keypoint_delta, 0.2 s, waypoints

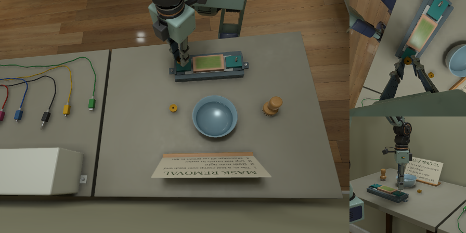R -55 512 370, 0 100 1, 71 1 -71, 24. Base. Camera 594, -13 94 32, 99 14 0

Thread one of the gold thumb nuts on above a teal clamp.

R499505501506500495495500505 B500500500
